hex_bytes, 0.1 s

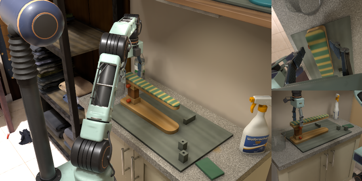R -24 689 1291, -1 100 0, 79 1 61, 87. Base. Camera 865, 0 51 86, 100 1 0

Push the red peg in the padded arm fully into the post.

8017FF7148008008005E0800800800
